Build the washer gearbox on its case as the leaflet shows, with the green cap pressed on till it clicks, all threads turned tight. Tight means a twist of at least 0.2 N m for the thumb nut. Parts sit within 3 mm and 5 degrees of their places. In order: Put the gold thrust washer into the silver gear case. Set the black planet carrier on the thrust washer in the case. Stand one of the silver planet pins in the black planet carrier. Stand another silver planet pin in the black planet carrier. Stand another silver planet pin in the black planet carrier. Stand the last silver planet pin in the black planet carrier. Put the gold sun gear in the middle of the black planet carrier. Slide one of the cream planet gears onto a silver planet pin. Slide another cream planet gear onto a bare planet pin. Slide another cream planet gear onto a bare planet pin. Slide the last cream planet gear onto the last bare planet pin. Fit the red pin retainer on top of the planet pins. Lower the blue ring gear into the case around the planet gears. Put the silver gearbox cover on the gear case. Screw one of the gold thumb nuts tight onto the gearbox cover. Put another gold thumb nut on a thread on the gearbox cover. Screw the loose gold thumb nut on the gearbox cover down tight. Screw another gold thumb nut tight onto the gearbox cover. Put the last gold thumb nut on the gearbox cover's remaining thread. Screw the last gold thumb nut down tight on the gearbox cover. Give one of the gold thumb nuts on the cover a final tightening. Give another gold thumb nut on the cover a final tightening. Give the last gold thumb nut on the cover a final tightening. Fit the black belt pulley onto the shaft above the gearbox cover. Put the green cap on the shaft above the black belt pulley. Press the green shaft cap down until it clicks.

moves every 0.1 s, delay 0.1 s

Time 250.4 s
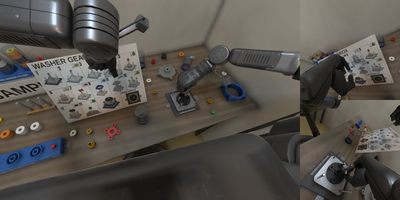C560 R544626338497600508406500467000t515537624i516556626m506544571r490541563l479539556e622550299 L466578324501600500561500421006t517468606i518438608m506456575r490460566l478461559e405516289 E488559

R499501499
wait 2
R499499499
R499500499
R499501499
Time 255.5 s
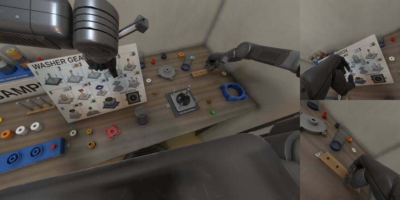C560 R594634388500600500454500589005t515533624i516562625m506544574r490541566l479539559e622552299 L466578324501600500561500421006t517468606i518438608m506456575r490460566l478461559e404516289 E488559

Rt500504500i500494500
Rt500505500i501494500
Rt500503500
Rt501504498i501497498m500500499r500500499
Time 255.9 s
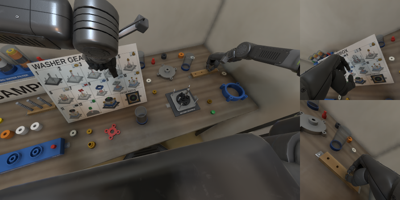C560 R594634388500600500454500589000t515537625i516557626m506544574r490541566l479539559e622551299 L466578324501600500561500421006t517468606i518438608m506456575r490460566l478461559e404516289 E488559

Rm500500498r500500498l500500498
Rm500500497r500500497
Rt500503499
hold
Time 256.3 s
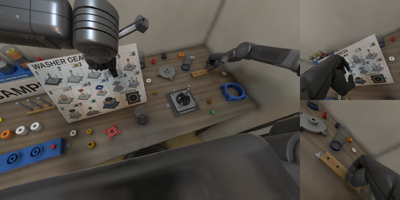C560 R594634387500600500454500589000t515538624i516557625m506544572r490541564l478539558e622551299 L466578324501600500561500421006t517468606i518438608m506456575r490460566l478461559e404516289 E488559

hold
R499495499
R499492499m500500499r500500499l501500499
R500489499
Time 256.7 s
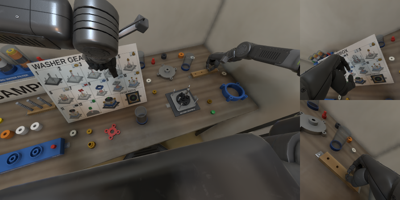C560 R594634388500600500454500589000t515537624i516557625m506544571r490541563l478539557e622551299 L466578324501600500561500421006t517468606i518438608m506456575r490460566l478461559e404516289 E488559

R500488499
R499487499
R498487499
hold
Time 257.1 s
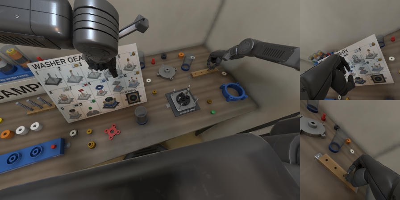C560 R595630388500600500454500589000t515537624i516557625m506544570r490540562l479539556e622550298 L466578324501600500561500421006t517468606i518438608m506456575r490460566l478461559e404516289 E488559

hold
R500498499
hold
hold
hold
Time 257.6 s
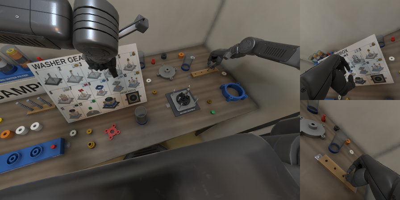C560 R594628388500600500454500589000t515537624i516557625m506544570r490540562l479539556e623550297 L466578324501600500561500421006t517468606i518438608m506456575r490460566l478461559e404516289 E488559

R497491496500497500500
R493485492500493500500
R488482485500485500500
R483485477500478500500
R479487471500471500500
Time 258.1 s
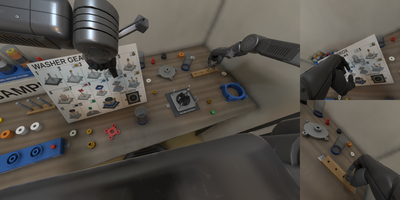C560 R593625385500600500446500584000t515537624i516557625m506544570r490540562l479539556e624549295 L466578324501600500561500421006t517468606i518438608m506456575r490460566l478461559e404516289 E488559

R477487468500468500500
R475486467500466500500
R475486467500466500500
R475486467499465500500e500496501
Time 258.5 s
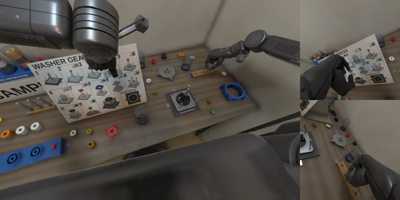C560 R585620374500600501417500556000t515537624i516557625m506544570r490540562l479539556e626550291 L466578324501600500561500421006t517468606i518438608m506456575r490460566l478461559e404516289 E488559

R475486467499465500500
R475486466499465500500
R474487466500465500500
R475487467500465500500
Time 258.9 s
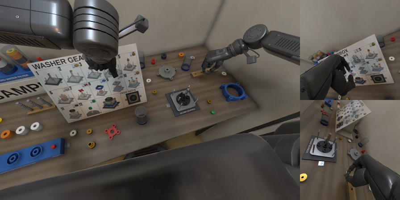C560 R577616363500600500402500520000t515537624i516557625m506544570r490540562l479539556e626549292 L466578324501600500561500421006t517468606i518438608m506456575r490460566l478461559e404516289 E488559

R475486467499465500500
R475486467499465500500t501503499
R475486467499466500500e493494512
R475487466500465500500e492492514
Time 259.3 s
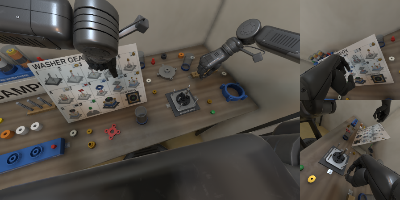C560 R567610349500600500405500468000t515537624i516557625m506544570r490540562l479539556e625548294 L466578324501600500561500421006t517468606i518438608m506456575r490460566l478461559e404516290 E488559

R475486466500465500500
R475487467499466500500
R475486468499467500500
R477488470499469500500
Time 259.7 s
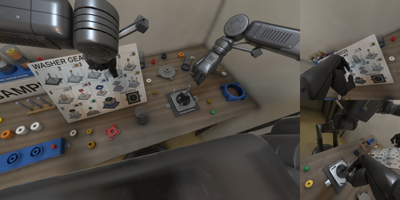C560 R559606338500600501425500433000t516537624i516557625m506544570r490540562l479539556e621546299 L466578324501600500561500421006t517468606i518438608m506456575r490460566l478461559e404516290 E488559

R480490473500472500500e488494516
R485498478500479500500e491495512
R491506484500486500500e493498509
R496515491
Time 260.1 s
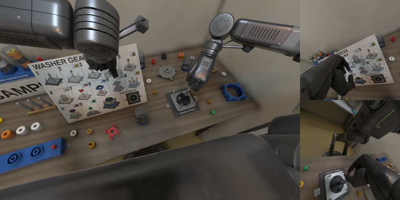C560 R550603326500600501460500408000t516537624i516557625m506544570r490540562l479539556e617544305 L466578325501600500561500421006t517468606i518438608m506456575r490460566l478461559e405516290 E488559

R498518496
R499521499499500500500
R499524500
R499525499
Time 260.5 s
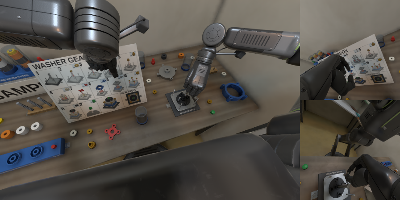C560 R549608324500600500465500406000t516537624i516557625m506544570r490540562l479539556e615546307 L466578324501600500561500421006t517468606i518438608m506456575r490460566l478461559e405516290 E488559

R499525499501500500500
R499522499
R499520500e495504505
R499515500
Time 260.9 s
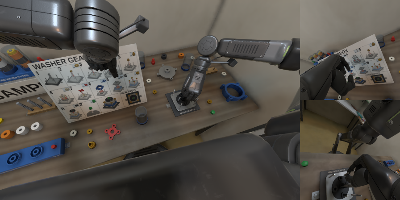C560 R549619324500600500465500406000t516537624i516557625m506544570r490540562l479539556e614549308 L466578324501600500561500421006t517468606i518438608m506456575r490460566l478461559e405516290 E488559

R499511501
hold
hold
R499499499
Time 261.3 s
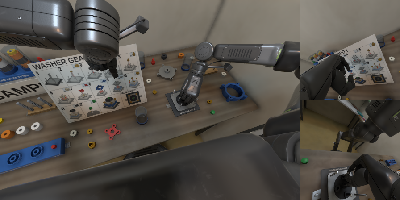C560 R549624325500600500465500406000t516537624i516557625m506544570r490540562l479539556e613550309 L466578325501600500561500421006t517468606i518438608m506456575r490460566l478461559e405517290 E488559

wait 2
R499500499501500502500
R499502500501500503500
R500503500
R500503499
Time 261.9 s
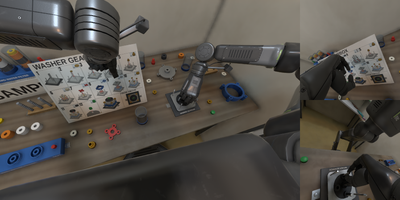C560 R549625325498600501465500406000t516537624i516557625m506544570r490540562l479539556e614551309 L466578325501600500561500421006t517468606i518438608m506456575r490460566l478461559e405516290 E488559

R499503499
R499503499
R499502499
R499501499
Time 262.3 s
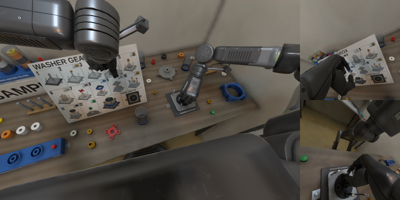C560 R549627325497600501465500406000t516537624i516557625m506544570r490540562l479539556e614551309 L466578325501600500561500421006t517468606i518438608m506456575r490460566l478461559e405516290 E488559

R499501499
hold
hold
hold
